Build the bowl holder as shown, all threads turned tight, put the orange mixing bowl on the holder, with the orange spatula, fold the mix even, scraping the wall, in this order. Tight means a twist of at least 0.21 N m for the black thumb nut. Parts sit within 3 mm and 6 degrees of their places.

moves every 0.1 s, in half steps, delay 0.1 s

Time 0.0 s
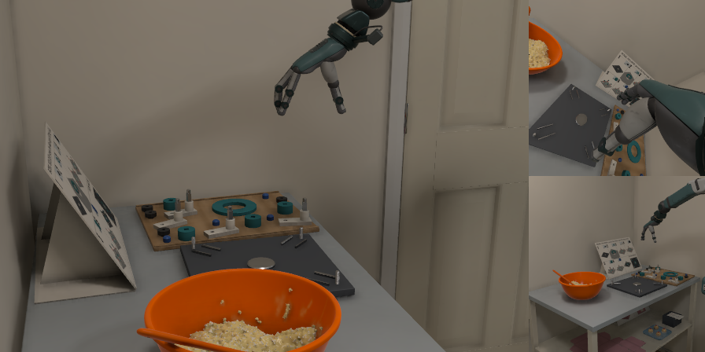C516 R522565587500600500400500494096t515488623i521606624m504606625e634483596

hold
R507500496
R517502489501498497500
R537504479500496493500
R560508467500494488500
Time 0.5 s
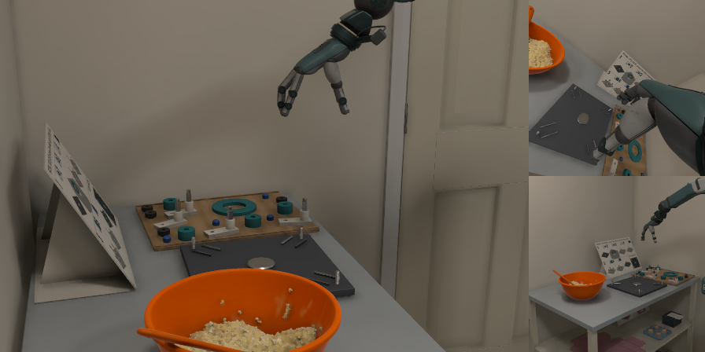C516 R525565585501600501400501493096t515488623i521606624m504606625e635483596

R579510457500490486500
R591510450503488482500
R590510448503488482500
R584510450501488483500
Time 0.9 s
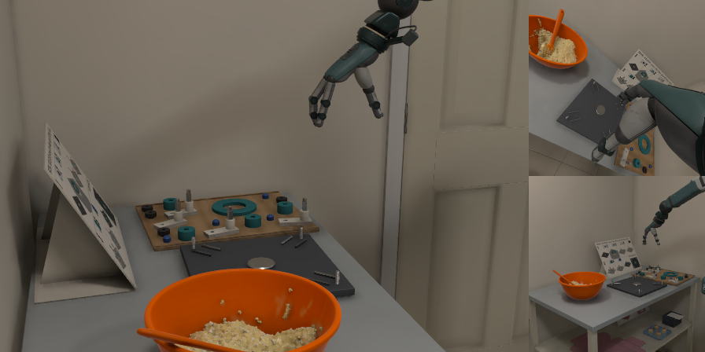C516 R542567577512599502402512486096t515488623i521606624m504606625e643479595

R567508460501490487500
R545506474501494490500
R523504483500496493500
R509502492
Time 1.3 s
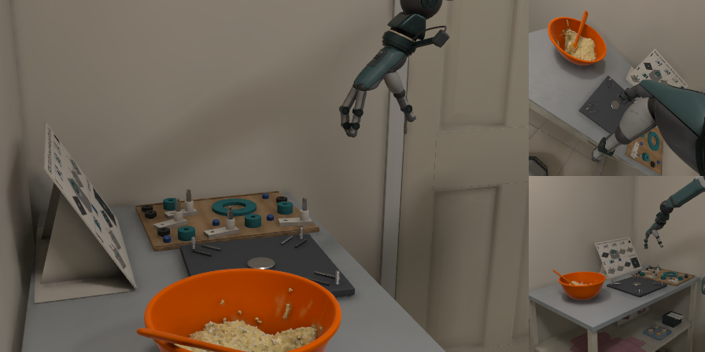C516 R554569570519598504404520481096t515488623i521606624m504606625e650476593

hold
hold
hold
hold
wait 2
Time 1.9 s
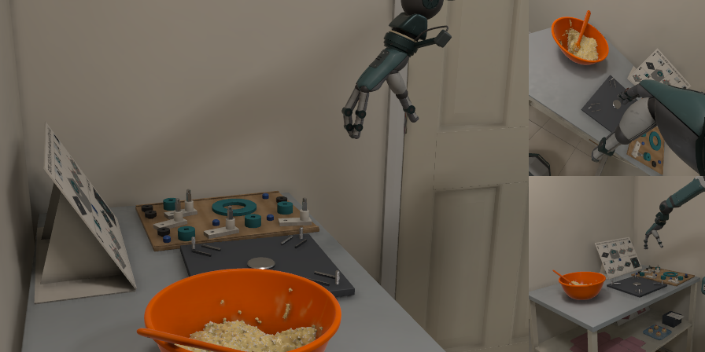C516 R555569569520598504404521480096t515488623i521606624m504606625e651476593

B500500496
B502500486
B503500472
R497500502 B505500458
B506500446
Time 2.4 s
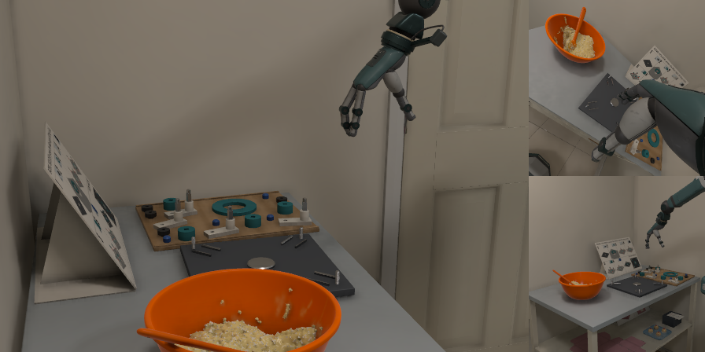C516 R553569574520598504404521484096t515488623i521606624m504606625e650476595

R499500503 B508500436
B509499429
B509499424
B509499422
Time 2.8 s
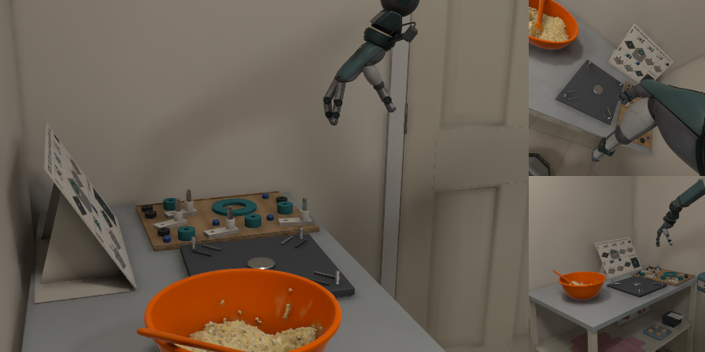C516 R547569604521598499402521504096t515488623i521606624m504606625e646476605

R501498502 B509499423
B509499426
B508499433
B507500442
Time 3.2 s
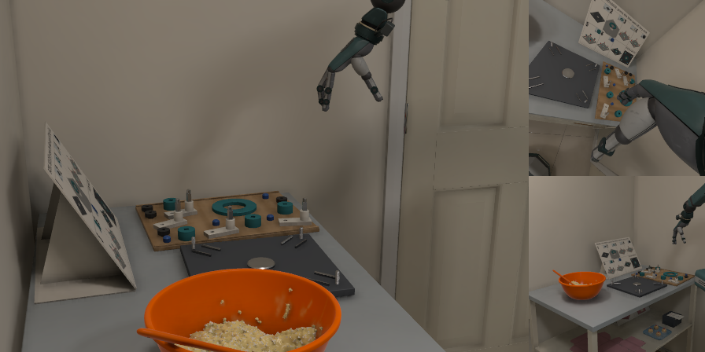C516 R548569632520598495405521523096t515488623i521606624m504606625e644476613

R502500499500500500500 B506500453
B504500464
B502500478
R501500497 B502500491
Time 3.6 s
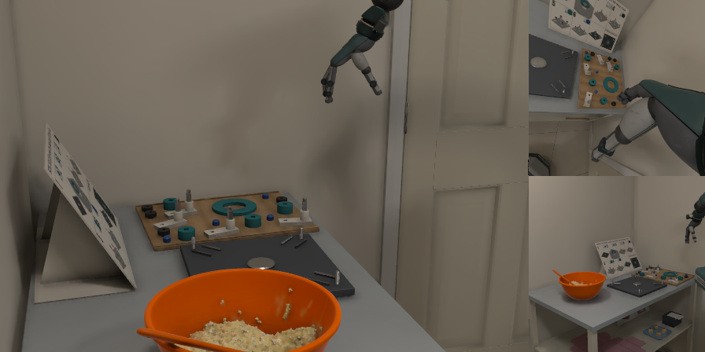C516 R551569653519598492409521536096t515488623i521606624m504606625e644476620

B509500499
B522500501
R495502503 B536500501
B547500501
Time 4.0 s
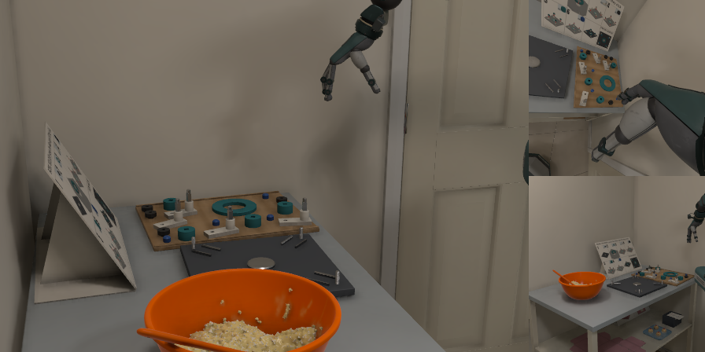C516 R550568656519598492410520538096t515488623i521606624m504606625e641476622

B556500500
B562500500
B565500500
B563500500
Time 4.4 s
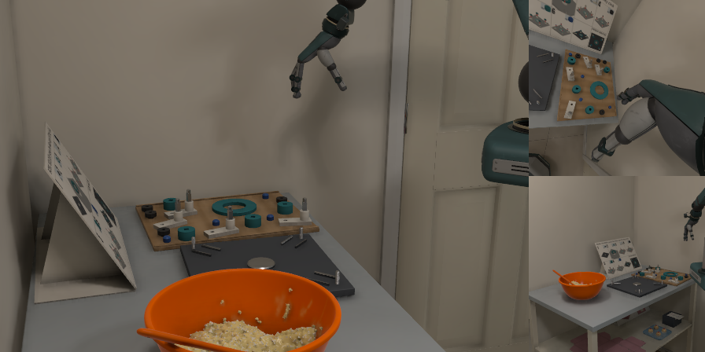C516 R527569670519598492410521538096t515488623i521606624m504606625e616476637

B559500500
B551500500
B541500500
B528500500
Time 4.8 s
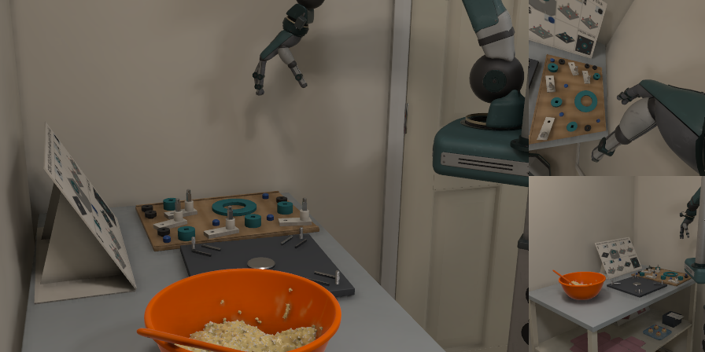C516 R508569681519598492410521538096t515488623i521606624m504606625e601476646

B515500500
hold
hold
hold
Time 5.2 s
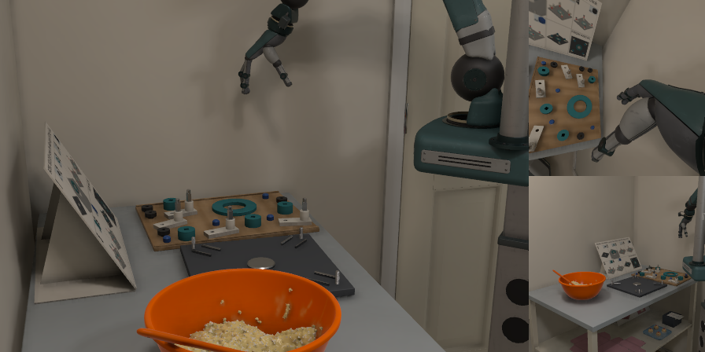C516 R502569685519598492410521538096t515488623i521606624m504606625e594476650

hold
hold
R500504500
R502514499e500514500
